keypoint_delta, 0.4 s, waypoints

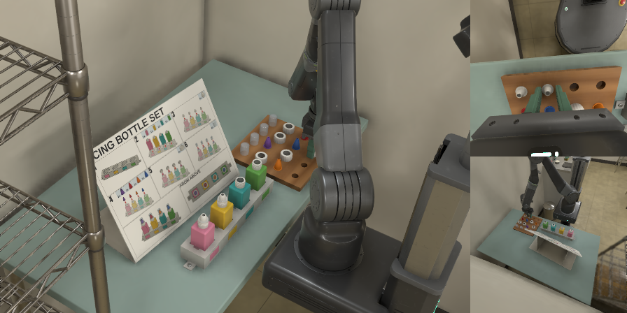R 304 1209 1439, -1 100 0, -52 0 -85, 28. Base. Camera 1242, 4 65 76, 100 -6 0

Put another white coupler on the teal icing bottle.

R500496500485500476514501524 B500500500
